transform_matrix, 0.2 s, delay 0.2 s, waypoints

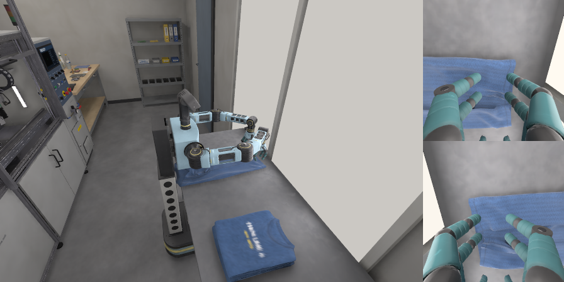R 568 -72 906, -2 0 -100, -100 -1 2, 40, tips 19 -28 131, 19 28 131, -19 28 131, -19 -28 131. L 563 93 904, -2 0 -100, 100 1 -2, 41, tips 19 29 131, 19 -28 131, -19 -29 131, -19 28 131. Base. Camera -76 -1068 1810, 23 80 -56, 96 -27 1
right matrix: 0.009 -1.000 -0.017 0.568 -1.000 -0.009 0.001 -0.072 -0.001 0.017 -1.000 0.906; gripper: 0.040; thumb: 0.019 -0.028 0.131; index: 0.019 0.028 0.131; middle: -0.019 0.028 0.131; ring: -0.019 -0.028 0.131
left matrix: -0.007 1.000 -0.018 0.563 1.000 0.007 0.002 0.093 0.002 -0.018 -1.000 0.904; gripper: 0.041; thumb: 0.019 0.029 0.131; index: 0.019 -0.028 0.131; middle: -0.019 -0.029 0.131; ring: -0.019 0.028 0.131
base: 0.000 0.000 0.000

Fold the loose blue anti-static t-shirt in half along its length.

right matrix: 0.024 -1.000 0.004 0.594 -1.000 -0.024 -0.001 -0.074 0.001 -0.004 -1.000 0.884; gripper: 0.039; index: 0.019 0.028 0.130
left matrix: -0.021 1.000 -0.001 0.586 1.000 0.021 0.000 0.089 0.000 -0.001 -1.000 0.883; index: 0.019 -0.029 0.131
base: 0.001 0.000 0.000
